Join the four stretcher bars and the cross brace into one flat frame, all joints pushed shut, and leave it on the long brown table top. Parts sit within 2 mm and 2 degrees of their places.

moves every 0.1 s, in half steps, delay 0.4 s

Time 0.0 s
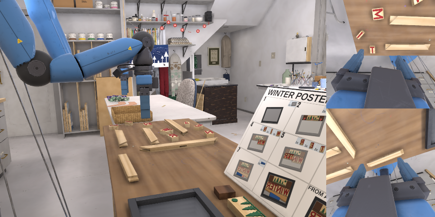C510 R483544456500600500507500400094e414503421 L448539586500600500507500400094e395506532

hold
B502502500
B509509499
B517517498
B523524498
B527529498
B530531497
B529529497
B525525498
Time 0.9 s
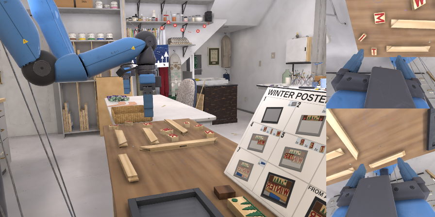C510 R487544460500600501506500400094e417503424 L452538590500600501507500400094e398506536

B519519498
B511512499
L495494494
hold
R495496497
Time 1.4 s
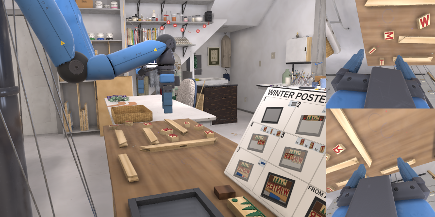C510 R503545477500600500505500400094e431503441 L469540608500600500506500400094e413506553

hold
hold
hold
hold
hold
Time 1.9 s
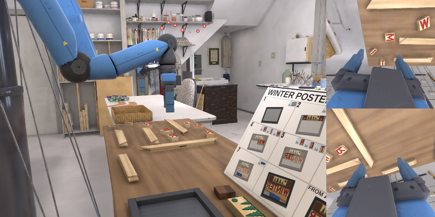C510 R503544478500600500505500400094e433503444 L469539609500600500506500400094e416506556

hold
hold
R500504500 L500504500
R500518500e500518500 L502518501e500518500
R500534500e500536500 L500534500e500536500
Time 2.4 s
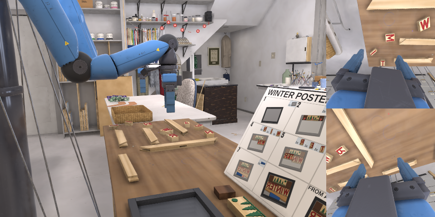C510 R504545478500600500505500400094e434503444 L470539609500600500506500400094e416506556

R500544500e500544500 L500546500e498544499
R502552501e498542499 L500552500e497542498
R500548500e498540499 L498546499e498540499
R498538499e500540500 L498538499e500540500
R498536499e500540500 L500536500e500540500
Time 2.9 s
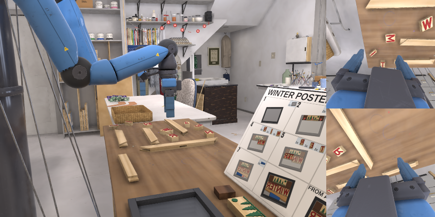C510 R503550478500600500505500400094e433507444 L470545609500600500506500400094e416510556

R500538500e500540500 L500538500e500540500
R500538500e500540500 L500538500e500540500
R500538500e500540500 L500538500e500540500
R500530500e502538501 L500530500e503538502
R500516500e502528501 L500516500e503528502
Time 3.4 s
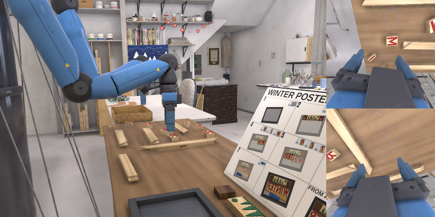C510 R503562478500600500505500400094e433518444 L470557609500600500506500400094e416521555

hold
hold
hold
hold
R487502491500512500460 L506504482500498500464
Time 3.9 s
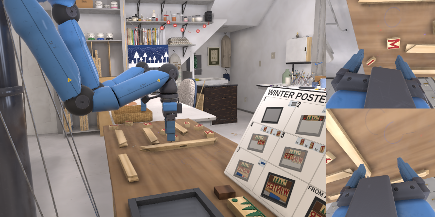C510 R504570478500600500505500400094e433529444 L470565609500600500506500400094e416531556

R472502480500526500460 L513508460
R454504467500544500460 L521510436500496500500
R441506458500560500500 L527514414500494500500
R428508449500570500472 L534516397500494500500
R422508444500578500500 L539516387498494499500
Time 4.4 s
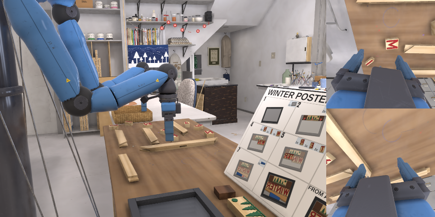C510 R503570477500600500502500400094e432529443 L470565608500600500506500400094e416531555

R419508445500580500500 L539514383498494499500
R421506446499580502500 L541514384498492499500
R430506450499570502500 L541512384498492499500
R443506459500558500500 L541510384498494499500
R458504473500542500500 L541508384498494499500
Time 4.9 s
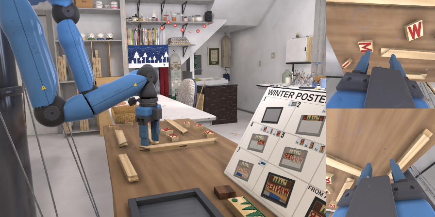C510 R486572465501600500446500416054e415534434 L479569583500600500511500401058e412534545

R472504480500528500500 L541506384498492499500
R484502488499516502500 L542506383498492499500
R492500494499508502500 L542506383497492500500
L544502384497492500500
L541500387498494499500
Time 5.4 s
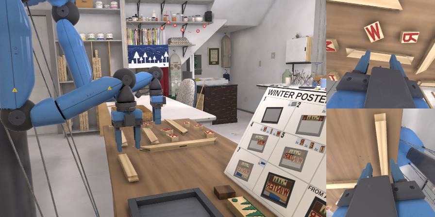C510 R467573453501600500407501464052e396535426 L491572548500600501519501402058e413534539

L535500400498494499500
L529500418
L521498439498496499500
R499500502 L515498459
L509498477
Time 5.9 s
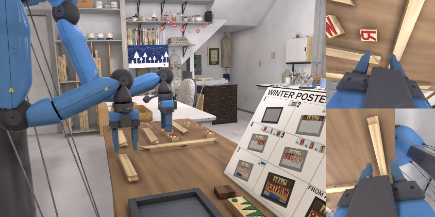C510 R466573452500600500405500470052e393535425 L502573516500600500525500403058e424531531

L505500489
L503500495500500500500
hold
L500498500
hold
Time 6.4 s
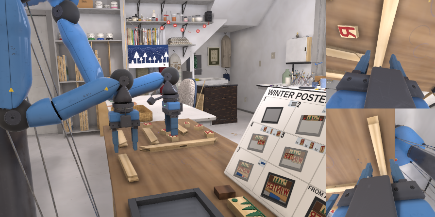C510 R466573452500600500405500470052e393535425 L506573503500600500528500404058e430528526

hold
R500518500 L499518502
R500536500 L500536503
R500550500 L502548501
R500554500 L502554501
R500546500 L500546500
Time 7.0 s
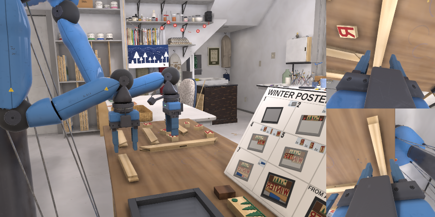C510 R466574452500600500405500470052e393535425 L506574503500600500528500404058e431528525

R500532500501502498460 L500532500500500500460
R500518500501502498460 L500518500500500500460
R498508499500500500460 L500506500500500500460
hold
R500500500500500500462 L500500500500500500460
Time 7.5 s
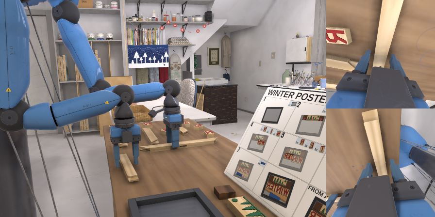C510 R466586452500600499405499470052e391535424 L507586503500600500528500404058e430528526

L500500500500500500490
L500500500500500500490
L500500500500500500490
hold
hold
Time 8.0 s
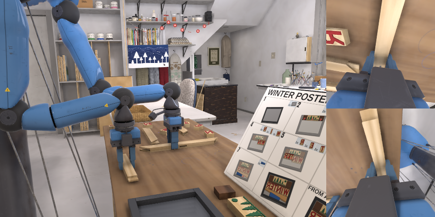C510 R466589452500600500405500470029e391535424 L507588503500600500528500404036e430528526

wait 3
L500478500
L500454500
L502442497500510500500
L505444493500524500500
L508454489500538500500
L510470485500550500500
L513486482500558500500
L514496480500562500500
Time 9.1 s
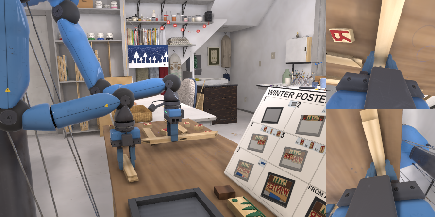C510 R466589452500600500405500470029e391535424 L507579503500600500522500403036e431528526

L514498480500560500500
L514498480500558500500
L517498480498554499500
L517500480498552499500
L514498480501548498500
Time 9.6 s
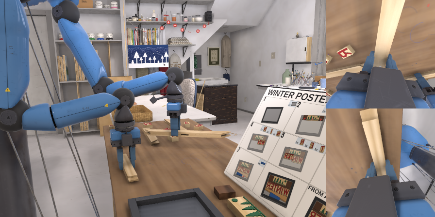C510 R466589452500600500405500470029e391535424 L510573498500600500471500404036e435526523

L514498480501544498500
L515498479498542499500
L514498480498540499500
L514498480500536500500
L514500480500532500500
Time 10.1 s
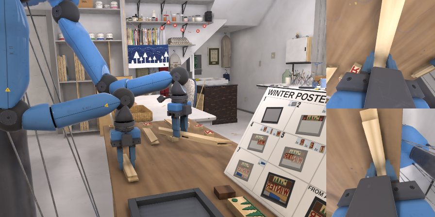C510 R466589452500600500405500470029e391535424 L514573493500600500431500428036e439523520

L516500482500528500500
L515498479500526500500
L515498479498524499500
L514498480498520499500
L514504480500516500500
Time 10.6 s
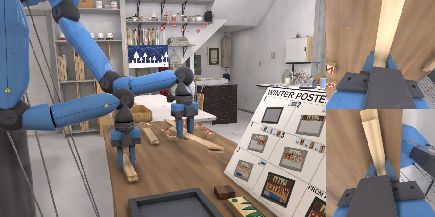C510 R466589452500600500405500470029e391535424 L518573488500600500409500458036e444520517

L516510482500514500500
L513520485500510500500
L510528485500506497500
L507532487500504497500
L503532492
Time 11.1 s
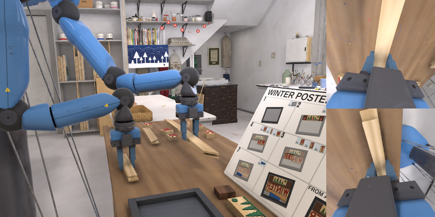C510 R466589452500600500405500470029e391535424 L523574481500600500402500479036e449515513

L502532497
L503532500
L503524500
L500516500
L498510499
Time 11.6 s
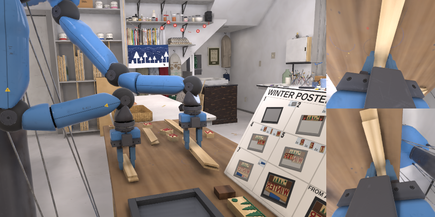C510 R466589452500600500405500470029e391535424 L525583478500600500401500484036e453511511

L500506500500502500500
L500500500
hold
hold
hold
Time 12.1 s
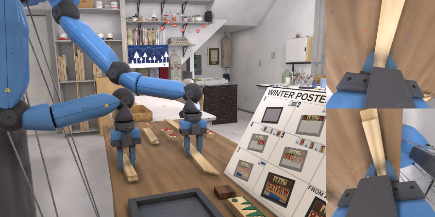C510 R466589452500600500405500470029e391535424 L525588478500600500401500484036e454510510

hold
L500500500500500500520
hold
hold
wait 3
R500486500 L500488500
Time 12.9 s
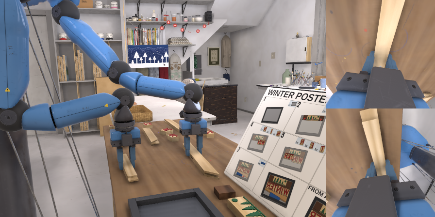C510 R466589452500600500405500470029e391535424 L525588478500600500401500485036e455509510

R500466500 L500466500
R503450502500494500500 L499448509500494500500
R507442505500486500500 L494442525499482502500
R514448508500476500500 L494450547499464502500
R523462512500462500500 L492464570500446500500
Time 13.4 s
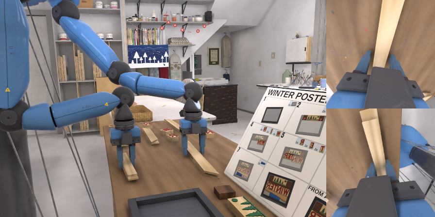C510 R466586452500600500405500470029e391535424 L525586478500600500401500484056e454510510

R531478515499452502500 L491480589502432501503
R536490516499446502500 L488494602500424503500
R536498516500442500500 L488500610500420500500
R536500516501442498500 L488500610500418500500
R536498516501442498500 L487500608502418501500
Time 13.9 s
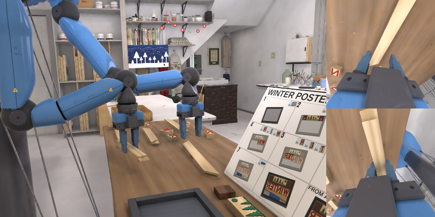C510 R470574454500600500414500448029e396535426 L524573491501600500412500453056e449516516

R536498516500442500500 L487500608502418501500
R536502516500440500500 L488500607500418500500
R537506517500440500500 L488500607500418500500
R534512514500446500500 L487502608502418501500
R528520513500454500500 L487500608502418501500
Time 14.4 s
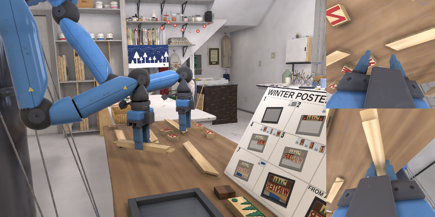C510 R479573458500600500450500414029e407535430 L521573518500600500463500407059e442523529

R523526509501464498500 L488498607500418500500
R515526506501474498500 L488498607500418500500
R509520504498484499500 L488500607502420501500
R505510503498492499500 L488500607502420501500
R502504501500496500500 L487500608500418500500
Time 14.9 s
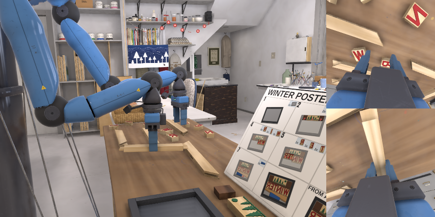C510 R489577462499600500504500400029e416534434 L517573551500600500548500412059e439525540

L487498608500418500500
L490498601503424500500
L491500585503436500500
L491498565500450500500
L495498545500464500500
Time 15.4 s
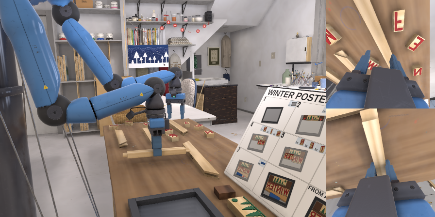C510 R491581463500600500515500401029e417534434 L514573578500600499594500465059e440523551

L497498528502478501500
L497500515502488501500
L500500507
hold
L500498500
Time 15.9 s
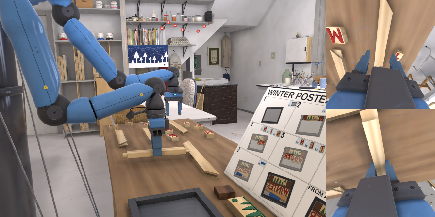C510 R491581463500600500515500401029e417534434 L512573600500600499598500522059e442519561

hold
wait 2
R500512500 L498516499
R500524500 L498536499
R500528500 L498550499500500497500
R500526500 L500554500
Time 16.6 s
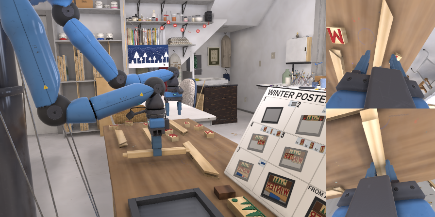C510 R491581463500600500515500401029e417534434 L512573601499600500597501525059e443518562

R503520500501500498500 L497546500
R503512500 L500532500500500500460
R504506501 L500516500500500500460
R506502502 L500504500500500500460
R509502501 L500502500
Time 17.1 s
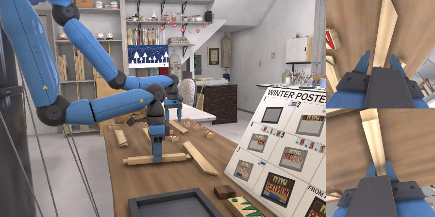C510 R491588463500600500515500401029e417534434 L512585601500600500597500525059e442519562

R513502502 L500502500500500500460
R516502502 L500500500500500500490
R513502502 L500500500500500500490
R513502502 L500500500500500500490
R513502502
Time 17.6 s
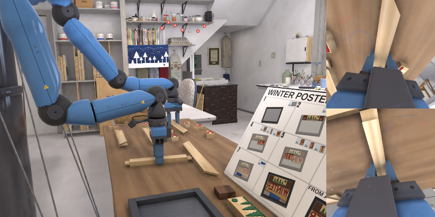C510 R493589463500600500515500401029e418534434 L511588601500600500597500525036e443518562

R510502503
R507502500
hold
hold
hold
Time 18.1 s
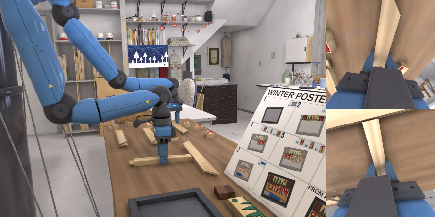C510 R497589464500600500515500401029e422533436 L511588601500600500597500525036e443518562

hold
hold
R500502500500500500521
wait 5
R500486500 L500488500
R500464500 L500466500
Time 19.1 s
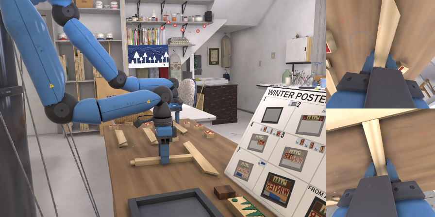C510 R497589464500600500515500401041e422533436 L511588601500600499597500525036e443518562

R507448493 L497450490
R519440477 L490442476
R536446457 L482448453
R553462437 L474462430500502500500
R567480420 L465480411
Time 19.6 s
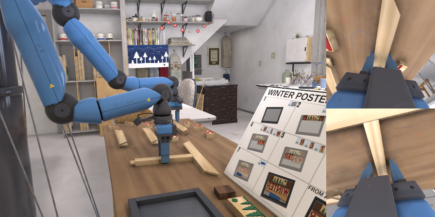C510 R497585464500600500515500401050e422533436 L512585601500600500597500525036e442519562

R577492410 L462492399499502502500
R576498411 L459498392499502502500
R566500422 L457500391499504502500
R550498440 L457502391
R535498458 L459502392
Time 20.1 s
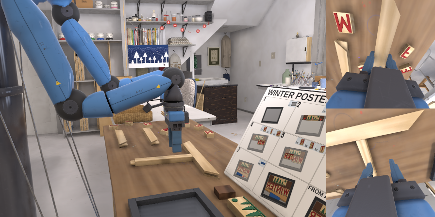C510 R509573450500600501515501401050e432530434 L506573586501600500597499525036e433526553

R521500473 L456502393499502502500
R512500487 L457500391500504500500
R505500493 L459500392
L457502391497502500500
R500498500 L457502391497504500500
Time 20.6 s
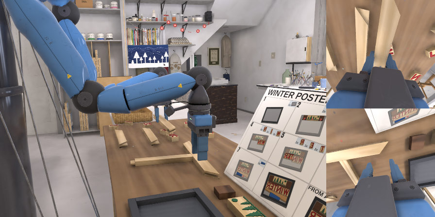C510 R525573431500600501515501401050e446524429 L494573557500600501597500523036e418533541

L459500392
L459500392
L457502391497502500500
L457502391497504500500
L459500392
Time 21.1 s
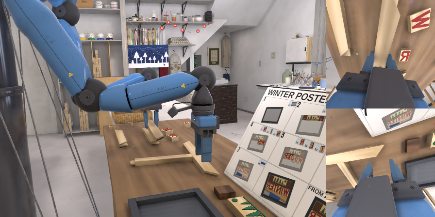C510 R527573429500600500515500401050e447523428 L483573527501600501598499520036e406535535

L459502392499502502500
L457508391499502502500
L462514399497502500500
L467522412497502500500
L474526433
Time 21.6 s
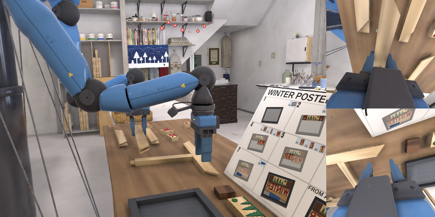C510 R527573429500600500515500401050e447523428 L472573500501600501598499518036e402535533

L483526451
L489520467498502499500
L493512483
L497504493
L500500497
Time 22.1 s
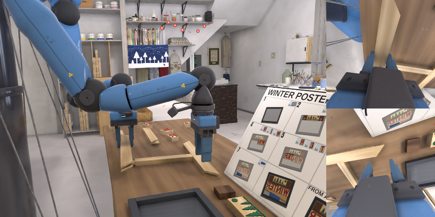C510 R527573429500600500515500401050e447523428 L461578473500600501599500516036e405535527

hold
hold
hold
hold
L500512500
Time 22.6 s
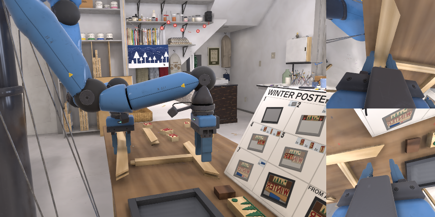C510 R527573429500600500515500401050e447523428 L460581468501600500599499515036e405535526

L500524500499500502500
L499528502
L499526502500500500500
L500520500
L503510500
L506504499
L506502502
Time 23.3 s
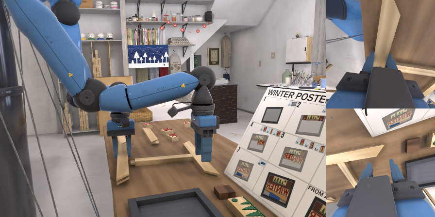C510 R527573429500600500515500401050e447523428 L460585468500600500599500515036e405535526

L510502503
L512502504
L515502503
L515502503
L513502502
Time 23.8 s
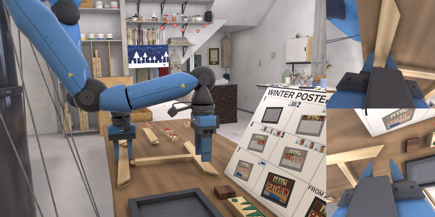C510 R527573429500600500515500401050e447523428 L461588468500600500599500515036e406535526

L510502503
L510502503
hold
L503502502
hold
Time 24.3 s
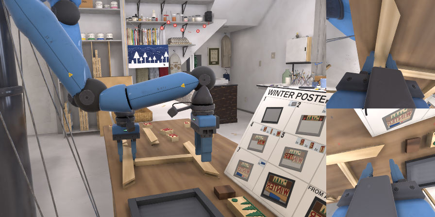C510 R527573429500600500515500401050e447523428 L464588469500600500599500515036e407534525

hold
hold
hold
L500502500500500500520
hold
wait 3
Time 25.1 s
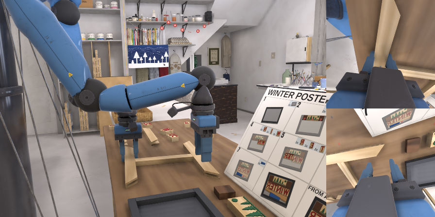C510 R527573429500600500515500401050e447523428 L466588469500600500599500515036e408534524

hold
L500486500
L500466500
R496500509500504500508 L500450510
R489500526500510500500 L500442527
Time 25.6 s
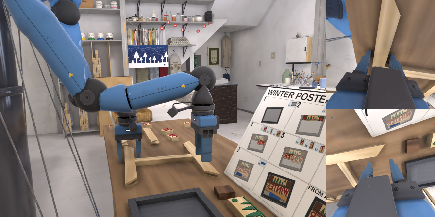C510 R527573429500600500515500401050e447524428 L466589469500600500599500515056e408534524

R478500551500520500500 L501448554
R469500578500530500500 L501462582
R461498600500538500500 L498480602
R454498612500544500500 L496492615
R451500617500546500500 L494500621
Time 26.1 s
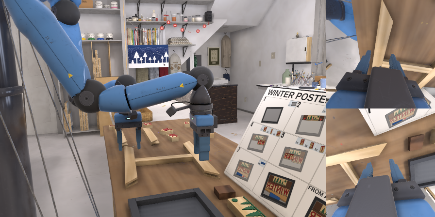C510 R525573433500600500509500400056e446524429 L466577473500600499599500515056e408534525

R450500619502546501500 L493502623
R451500617502548501500 L491502623
R451500617502548501500 L487502621
R452500618502548501500 L486502620
R451500620502548501500 L483500620
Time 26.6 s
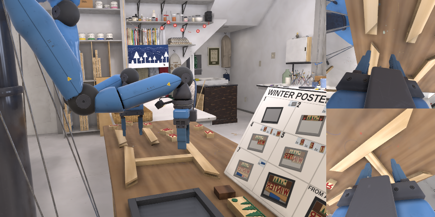C510 R513573462501600499471500404058e438527438 L466573503500600499599500515056e397536535

R451498620500548500500 L480500621
R452498618500548500500 L477502621
R452500618503546500500 L475502622
R452500618503546500500 L473500621
R455498611502544501500 L470500621
